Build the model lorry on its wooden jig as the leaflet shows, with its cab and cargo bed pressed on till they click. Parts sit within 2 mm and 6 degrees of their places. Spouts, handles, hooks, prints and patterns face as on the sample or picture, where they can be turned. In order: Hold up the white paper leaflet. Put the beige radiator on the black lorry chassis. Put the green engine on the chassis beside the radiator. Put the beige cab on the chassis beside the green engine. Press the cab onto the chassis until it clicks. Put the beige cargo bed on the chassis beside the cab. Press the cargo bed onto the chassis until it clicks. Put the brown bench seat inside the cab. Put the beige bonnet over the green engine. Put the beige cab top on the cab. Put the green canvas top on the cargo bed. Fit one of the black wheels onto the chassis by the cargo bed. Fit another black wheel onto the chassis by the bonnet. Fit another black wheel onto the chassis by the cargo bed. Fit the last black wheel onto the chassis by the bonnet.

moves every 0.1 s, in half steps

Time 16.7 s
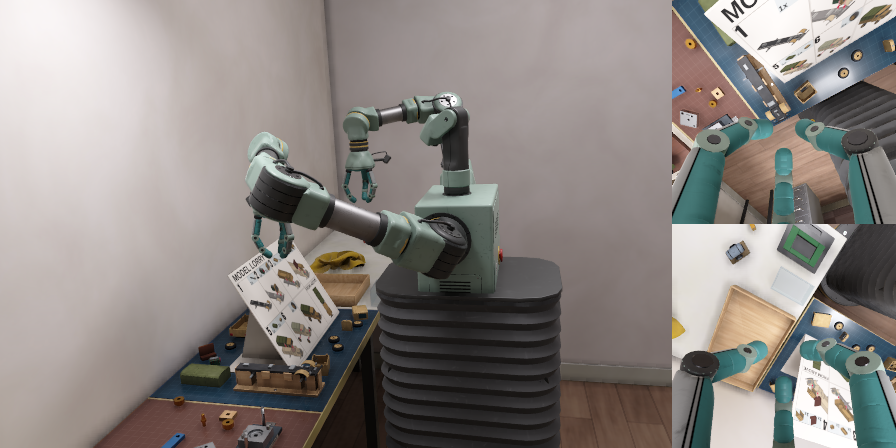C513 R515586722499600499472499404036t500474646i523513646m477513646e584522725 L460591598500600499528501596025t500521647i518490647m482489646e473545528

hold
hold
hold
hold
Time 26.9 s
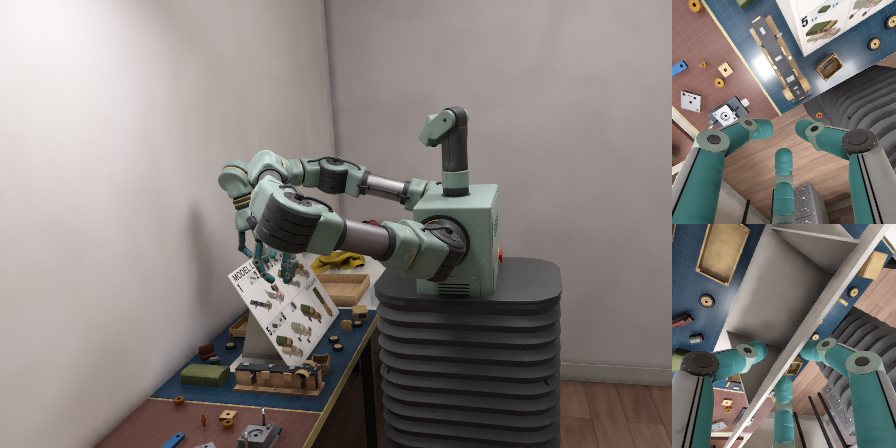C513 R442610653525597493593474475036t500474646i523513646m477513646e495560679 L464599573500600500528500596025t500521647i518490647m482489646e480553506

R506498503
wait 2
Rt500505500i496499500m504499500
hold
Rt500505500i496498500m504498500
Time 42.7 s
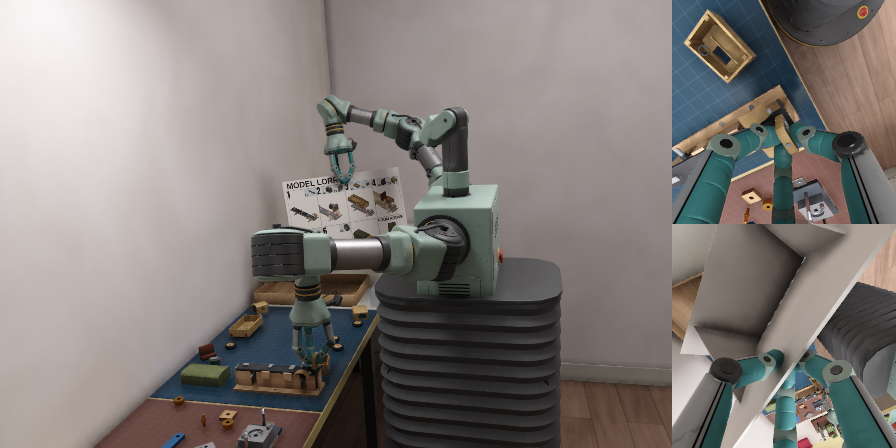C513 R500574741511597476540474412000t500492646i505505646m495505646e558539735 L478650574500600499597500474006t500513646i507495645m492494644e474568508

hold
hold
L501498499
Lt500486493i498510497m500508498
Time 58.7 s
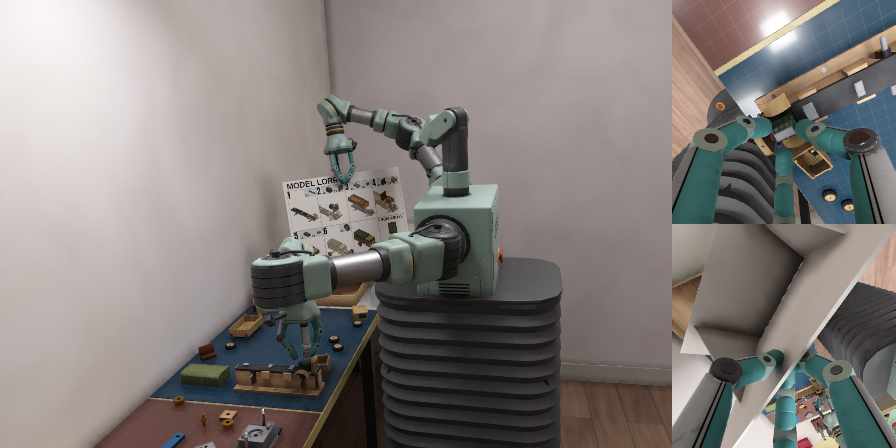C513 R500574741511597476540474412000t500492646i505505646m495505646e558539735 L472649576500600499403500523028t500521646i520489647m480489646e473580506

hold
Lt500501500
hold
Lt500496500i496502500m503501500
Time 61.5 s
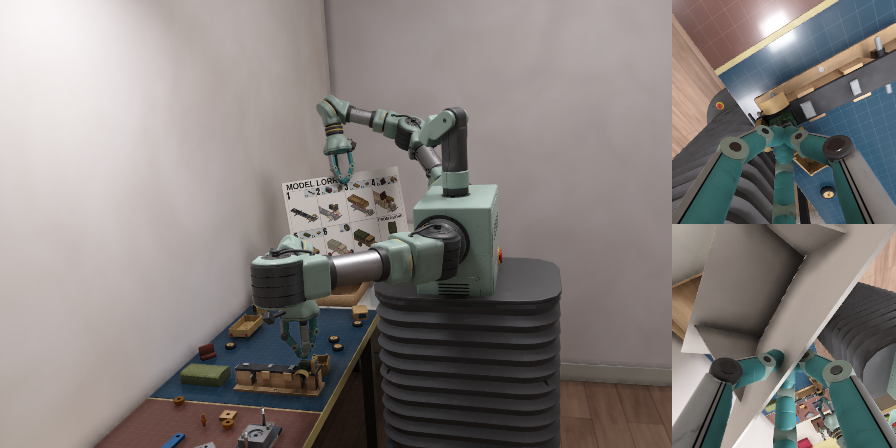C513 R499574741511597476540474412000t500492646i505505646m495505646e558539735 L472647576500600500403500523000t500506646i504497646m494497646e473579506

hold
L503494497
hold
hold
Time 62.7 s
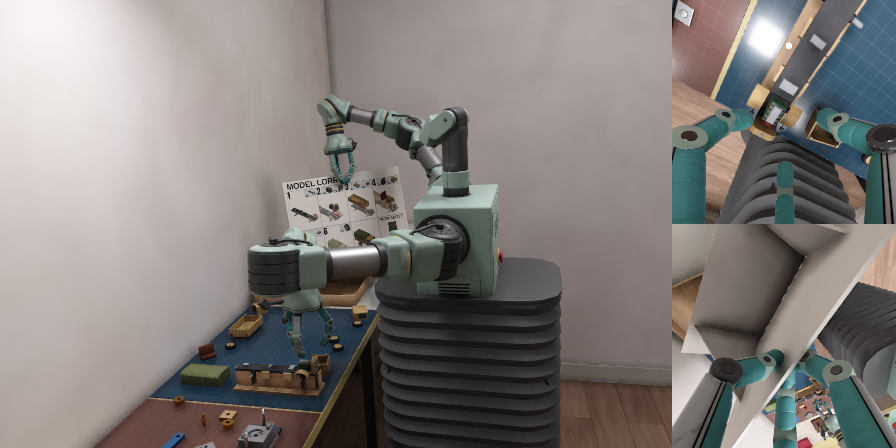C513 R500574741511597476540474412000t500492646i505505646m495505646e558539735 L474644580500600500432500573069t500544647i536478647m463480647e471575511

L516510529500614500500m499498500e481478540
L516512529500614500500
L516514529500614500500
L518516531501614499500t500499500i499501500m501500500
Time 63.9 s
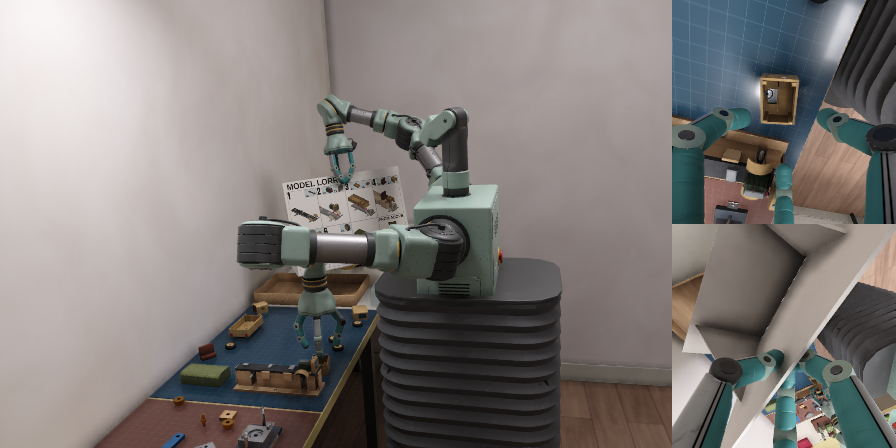C513 R500574741511597476540474412000t500492646i505505646m495505646e558539735 L481653596500600500590500545070t500543647i537479647m463478647e463569533

L513522521500588500500
L512520517500574500500
L509518511500554500500
L506516505500534500500
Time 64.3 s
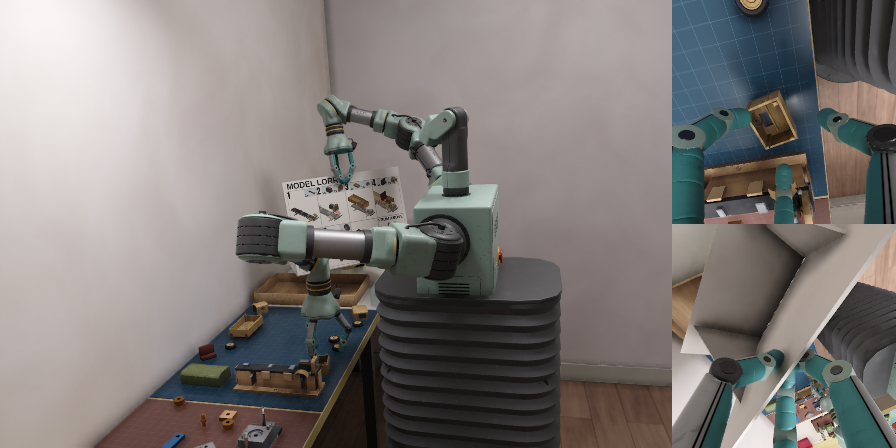C513 R500574741511597476540474412000t500492646i505505646m495505646e558539735 L483656599500600500600500506070t500543647i537479647m463478647e462568539

L504512501501518501500
hold
hold
hold
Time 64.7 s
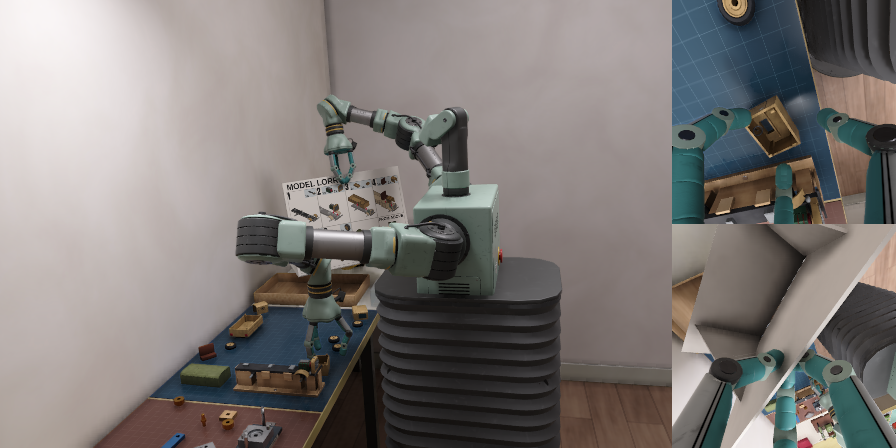C513 R500574741511597476540474412000t500492646i505505646m495505646e558539735 L483659600500600500600500495070t500543647i537479647m463478647e461569540

hold
L503510497
L504522498
L504532498
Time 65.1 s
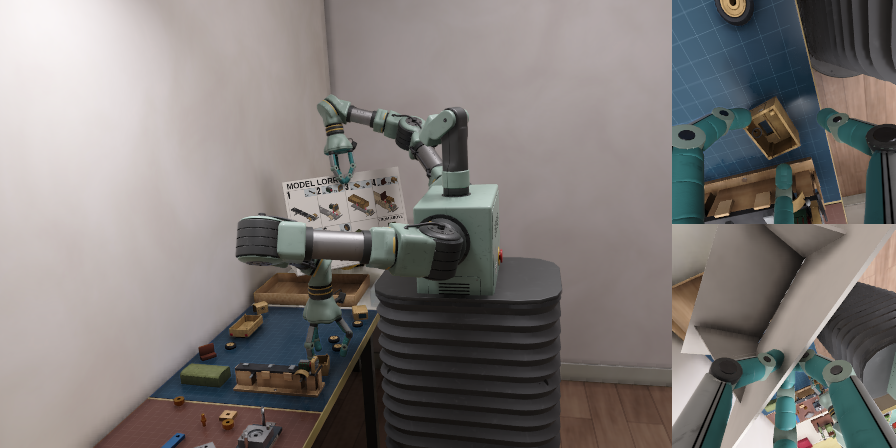C513 R500574741511597476540474412000t500492646i505505646m495505646e558539735 L483660600500600500600500495070t500543647i537479647m463478647e461570541

L501534499
L503528497
L501520499
hold
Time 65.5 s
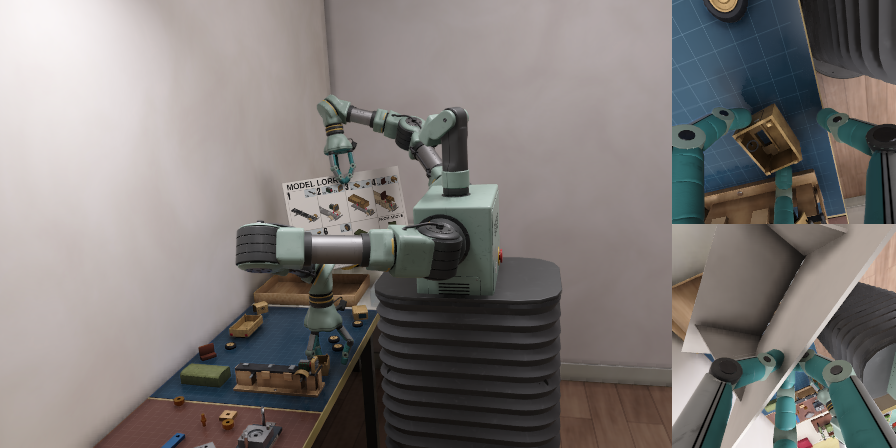C513 R500574741511597476540474412000t500492646i505505646m495505646e558539735 L483665600500600500600500495070t500543647i537479647m463478647e460574542

hold
hold
hold
L501498496t500495500i496502500m504502500
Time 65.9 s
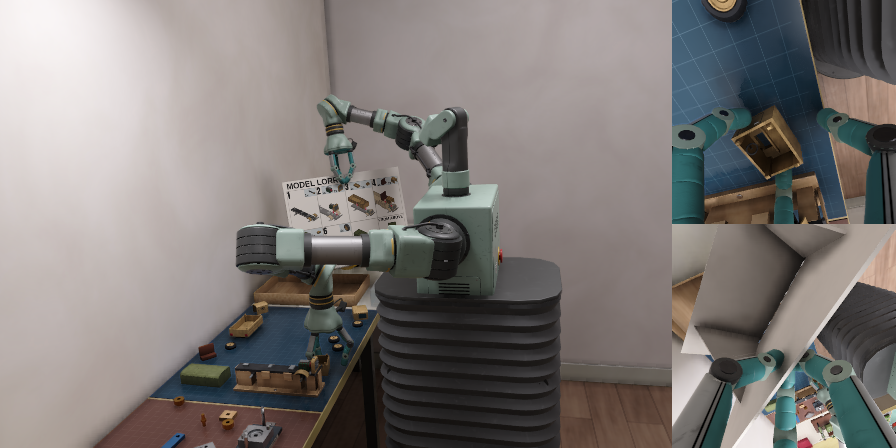C513 R500574741511597476540474412000t500492646i505505646m495505646e558539735 L483666600500600500600500495070t500543647i537479647m463478647e460574542

Lt500494500i495503500m505503500
Lt500494500i495503500
Lt500498499i498501499m502501499
Lt500496498i493503498m507503498
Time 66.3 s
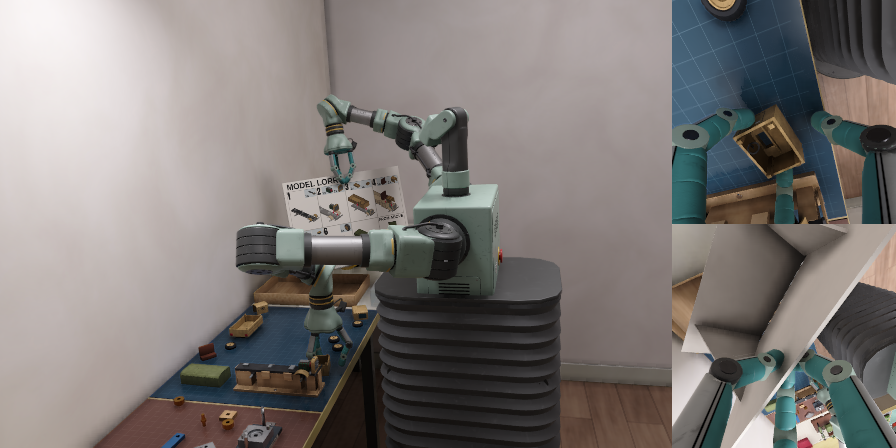C513 R500574741511597476540474412000t500492646i505505646m495505646e558539735 L483666600500600500600500495062t500537647i535481647m464480647e460574542

Lt500492497i487506496m513506496
Lt500488497i482509495m518510495
Li482508495m518508495
hold
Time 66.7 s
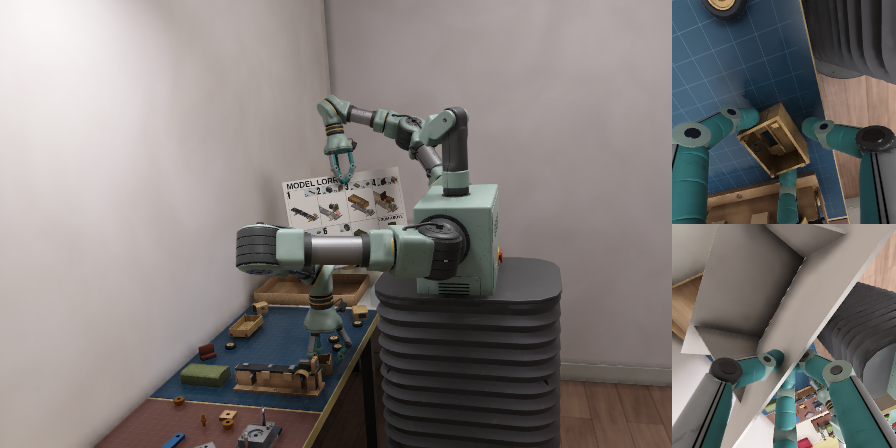C513 R500574741511597476540474412000t500492646i505505646m495505646e558539735 L483666600500600500600500495050t500526644i534486646m466486646e460574542

Lt500499500i483504496m516503496
L501496499t500509503i496498501m504498501
L503482500500494500500i496497501m505498501
L503466500500486500500i495497501m506497501
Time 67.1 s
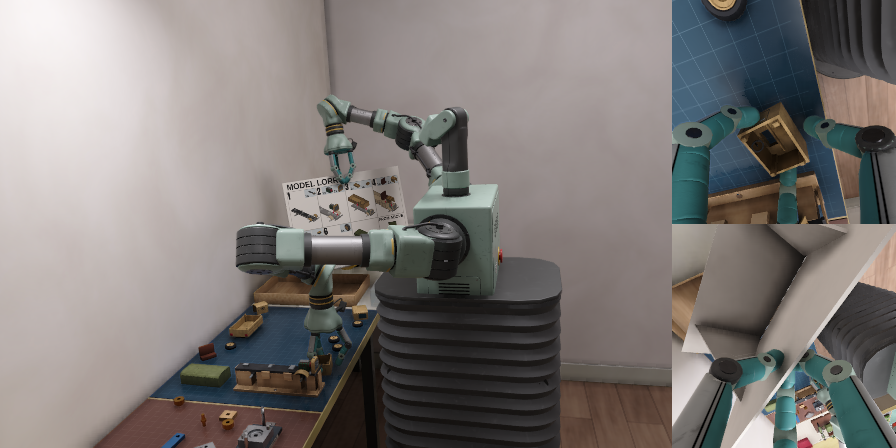C513 R500574741511597476540474412000t500492646i505505646m495505646e558539735 L483665600500600500600500496056t500532646i535485647m465485647e460574542

L501448499500464500500i493497500m508498500
L496438496501442499500i491498499m509498499
L488432489500418500500i490498498m510499498
L483434484500402500500i489499498m511500498
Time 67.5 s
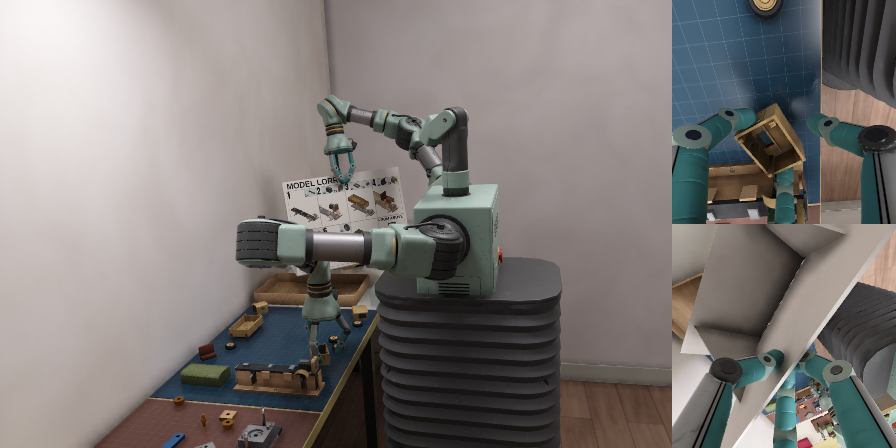C513 R500574741511597476540474412000t500492646i505505646m495505646e558539735 L482657600500600500598500522059t500534646i535481648m466481648e461570539

L477438475500392500500i488500497
L472444471500388500500i487502497m512501497
L469450468500386500500i486502497m513502497
L468456467500386500500i486503497m514502497
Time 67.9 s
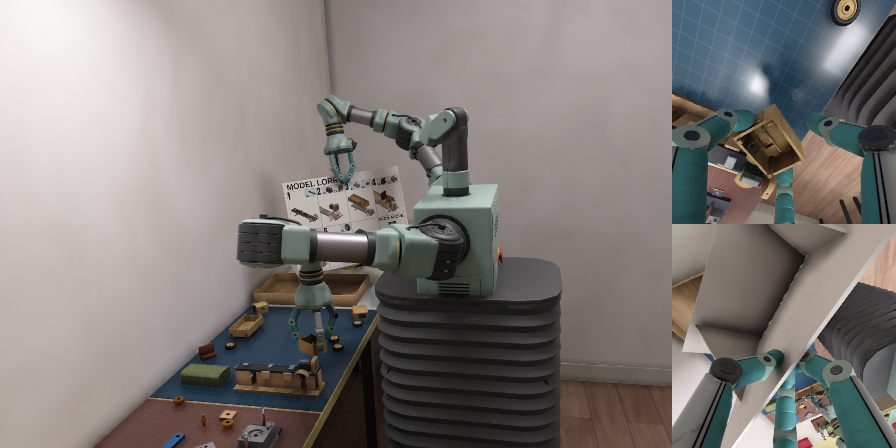C513 R500574741511597476540474412000t500492646i505505646m495505646e558539735 L478648596500600500569500573059t500534646i534480648m466481648e464568530

L465462464500386500500i485503496m515502496e517496450
L465466461500386500500i484504496m516503496
L463470460500386500500i483504496m517503496
L462476461500386500500i482504496
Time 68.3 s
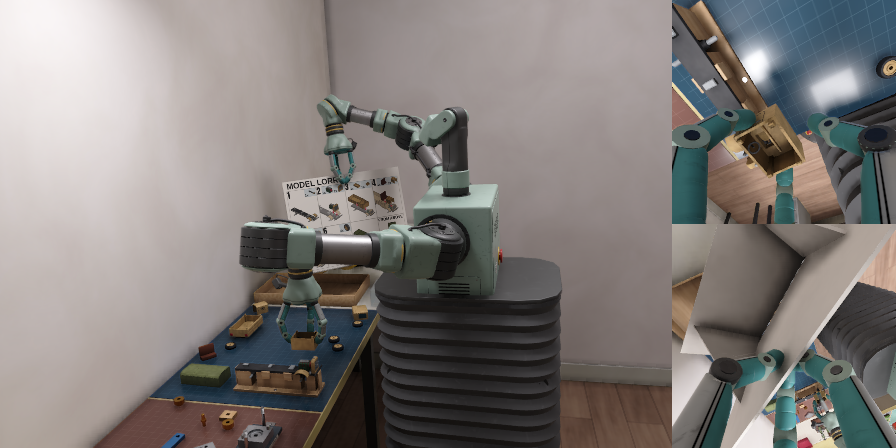C513 R500574741511597476540474412000t500492646i505505646m495505646e558539735 L472642591500600500513500599058t500534646i534481647m466481647e467568522

L462482461499386501500i482504495m518504495
L462488461499386501500i481504495m519504495
L462496461499384501500i480504495m520504495
L462504464500386500500i479504495
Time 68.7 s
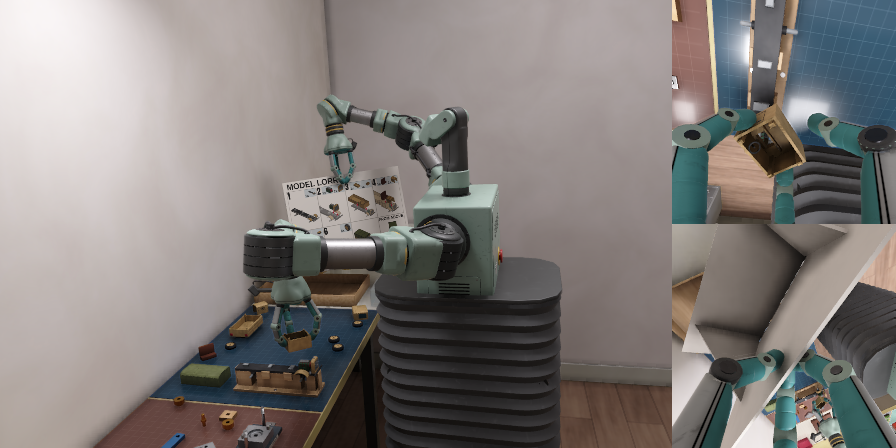C513 R500574741511597476540474412000t500492646i505505646m495505646e558539735 L466640585500600500453500588058t500534646i534482647m466482647e469570516

L465512467501390501500i478504494m521504494
L467522471501398501500m522504494
L474528478499412501500i477505494m523505494
L480534484499426501500i476505493
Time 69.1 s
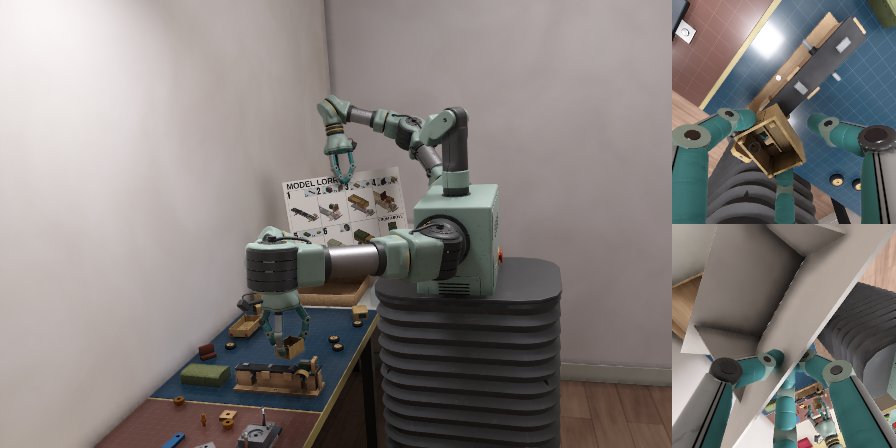C513 R500574741511597476540474412000t500492646i505505646m495505646e558539735 L461643581500600500413500549057t500534646i534482647m466482647e470575511

L487536488500448500500m524505493e497524503
L493534493500466500500i475505493m525505493
Li474505492
L500512497m526505492
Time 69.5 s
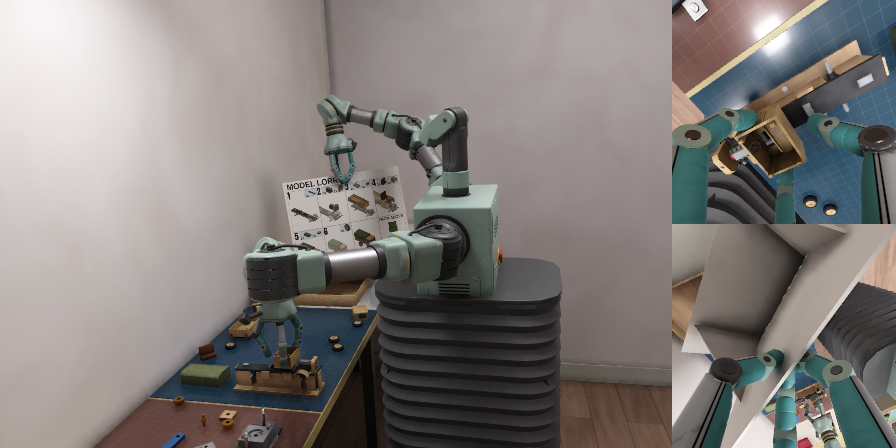C513 R500574741511597476540474412000t500492646i505505646m495505646e558539735 L459649580500600500404501527057t500534646i534482647m466482647e470579511

Li473505492m527505492
Li472505491m528505491
hold
Li471505491m529506491
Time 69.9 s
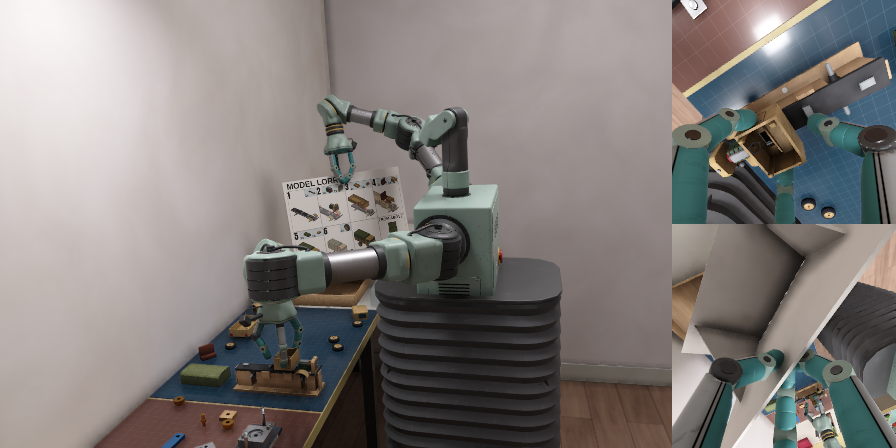C513 R500574741511597476540474412000t500492646i505505646m495505646e558539735 L459650580500600500403500526057t500534646i534482647m466482647e470579511

Li470506490m530506490
L503498497
L506498497501502501500i469506490m531506490
Li468506489m532506489
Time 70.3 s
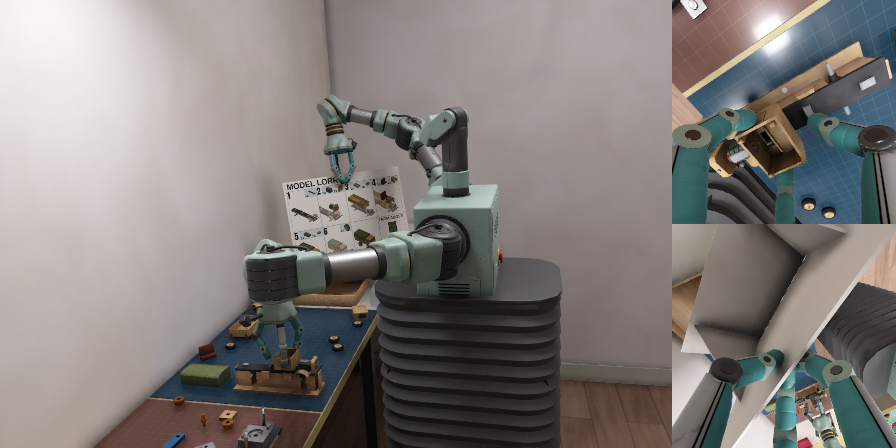C513 R500574741511597476540474412000t500492646i505505646m495505646e558539735 L459650580500600500403500526057t500534646i534482647m466482647e470579511

hold
L503504497i467506489m533506489
L503510497i467506488m534506488
L503516497i466506488
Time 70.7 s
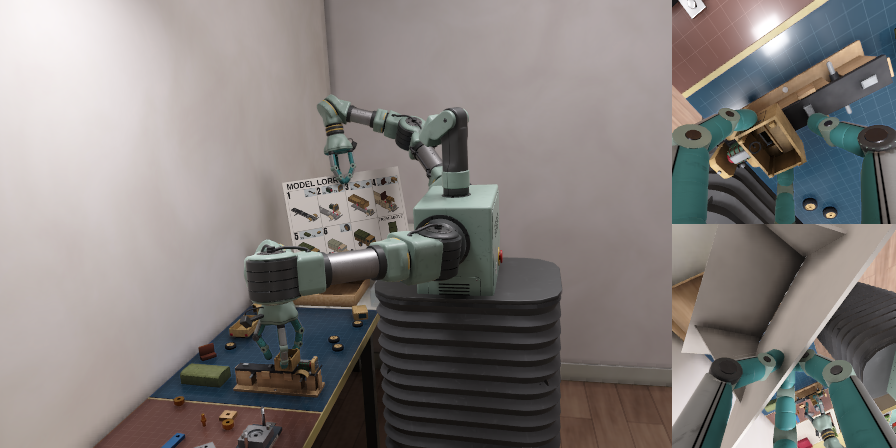C513 R500574741511597476540474412000t500492646i505505646m495505646e558539735 L459650580500600500404500527057t500534646i534482647m466482647e470579511

L503516497i465506487m535506487
L501512499
Li464506487m536506487
Li464507486
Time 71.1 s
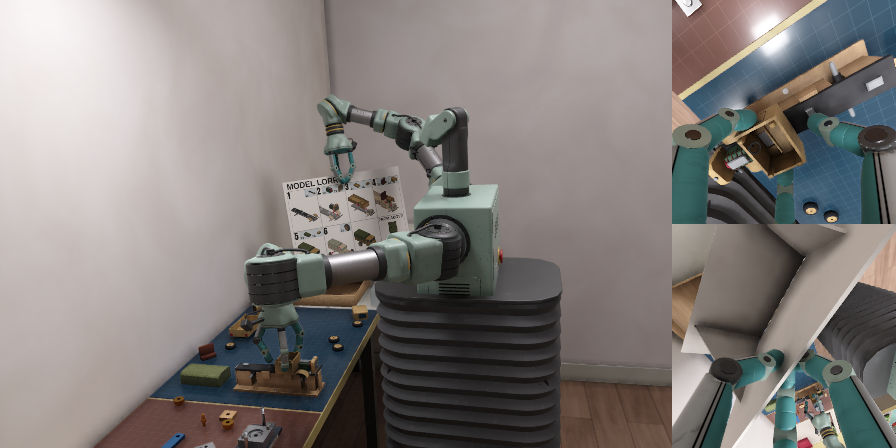C513 R500574741511597476540474412000t500492646i505505646m495505646e558539735 L459652580500600500404500527057t500534646i534482647m467482647e470581511

Li463507486m537507486
Li462507486
Li462507485m538507485
Lt500506500i466504487m534504487
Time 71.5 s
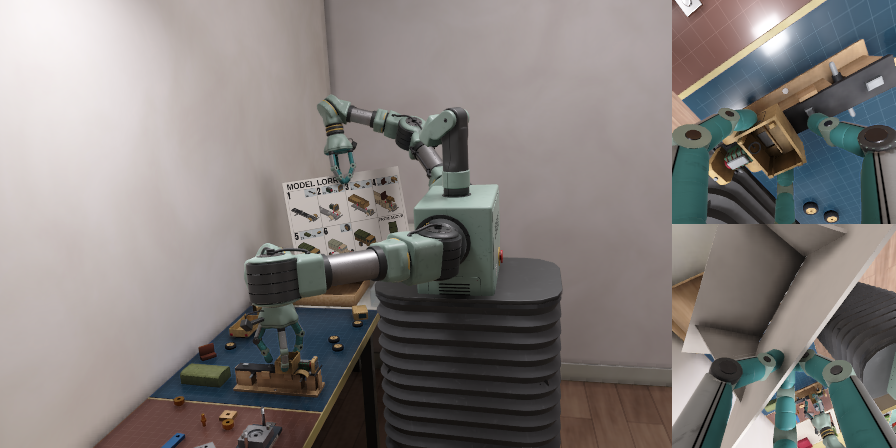C513 R500574741511597476540474412000t500492646i505505646m495505646e558539735 L459652580500600500404500527057t500534646i534482647m467482647e470581511

Lt500512500i471500489m529500489
Li472499490m528499490
Li473499490m527499491
Li474499491m526499492
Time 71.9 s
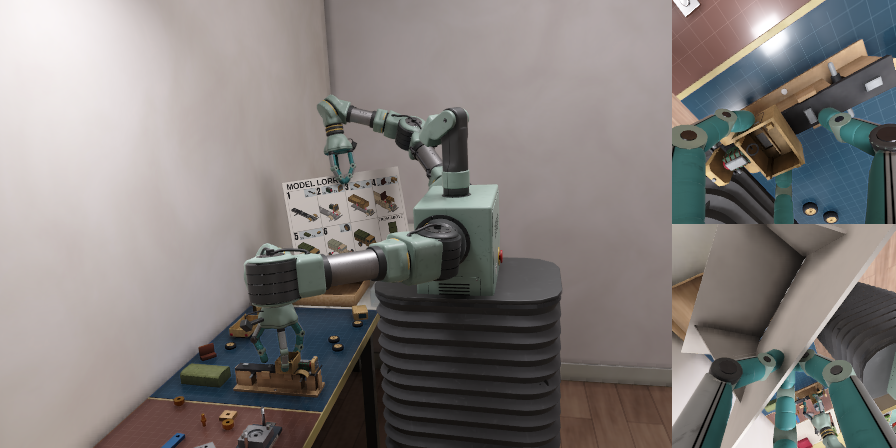C513 R500574741511597476540474412000t500492646i505505646m495505646e558539735 L459652580500600500404500527066t500545646i534480646m467480646e470581511

Li474500492m525499492
Li475500493m523499493
Li476500494m522499494
Li477500494m521499494
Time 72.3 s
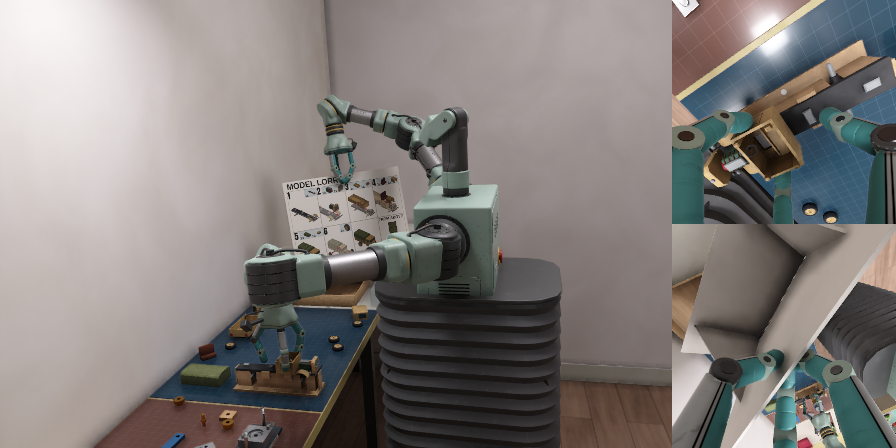C513 R500574741511597476540474412000t500492646i505505646m495505646e558539735 L459653580500600500404500527067t500545646i534478645m466479645e470581511

Li478499495m521499495
Li479499496m520498496
Li481499496m519498496
L505498494i481499496m518498496
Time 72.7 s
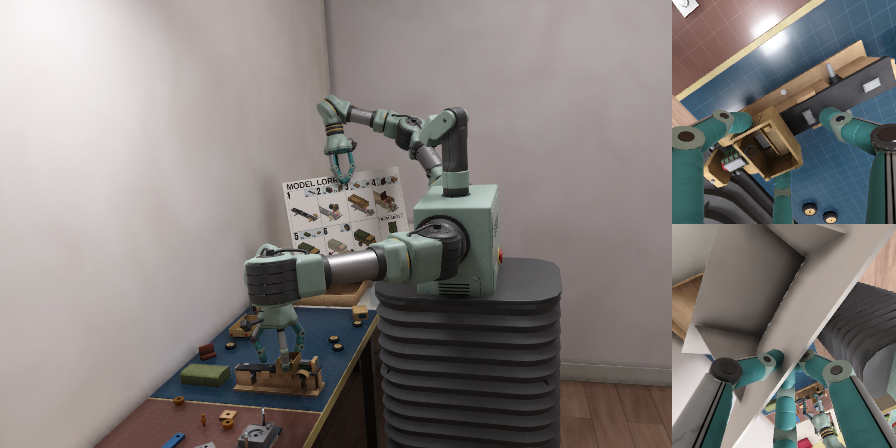C513 R500574741511597476540474412000t500492646i505505646m495505646e558539735 L459653580500600500404500527068t500545646i534478646m466478645e470581511

L505484494i482499497m516498497
L505470494i483499497
L506458497i484499498m515498498
L506458497i486500497m514499498
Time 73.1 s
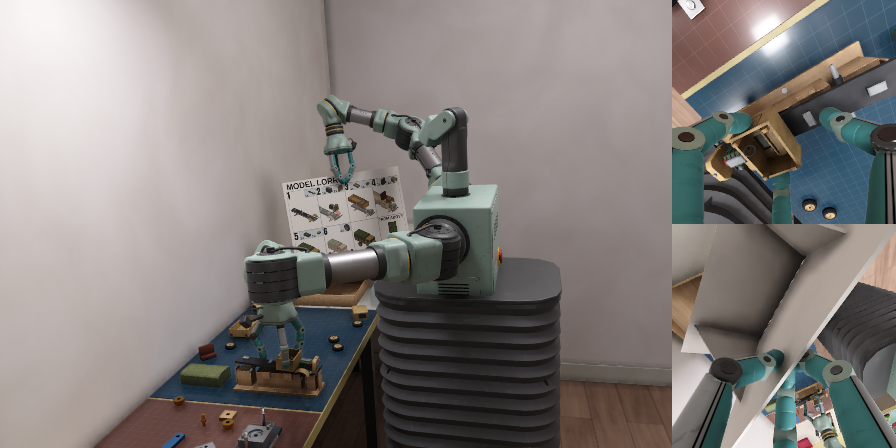C513 R500574741511597476540474412000t500492646i505505646m495505646e558539735 L459649580500600500404500527069t500545646i534476646m466477646e471579511

L504468498i486500497m513499498
Li487501497m512500498
Li488501498m512500498
Li489501498m511501498
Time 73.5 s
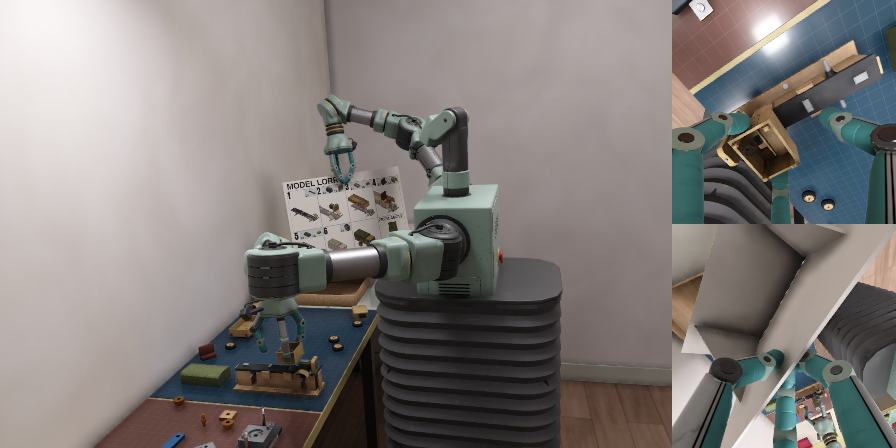C513 R500574741511597476540474412000t500492646i505505646m495505646e558539735 L459646580500600500404500527071t500546646i534475646m465475646e471577511

Li490501498m510501498
Li491501498
Lt500496500i495504499m505504499
L503498497t500495500i500504500m500504500
